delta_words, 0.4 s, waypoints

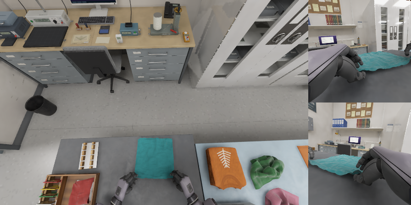R 119 904 -121, -63 67 39, -3 -52 86, 21, tips 15 28 124, 22 65 125, 5 65 125, -11 40 66, -27 38 59. L -120 905 -130, 60 68 42, 3 51 -86, 21, tips 15 -29 124, 22 -65 126, 5 -65 125, -11 -40 66, -27 -38 59. Base. Camera 1731, 0 91 41, 100 0 0

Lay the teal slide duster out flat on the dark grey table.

R right 4 near 32 tipnear 2 close 1t500499500i500500500m500501500r500500500l500500500 L left 1 up 1 near 27 tipnear 2 open 1t500500500i500500500m500500500r500500500l500500499 B500500500
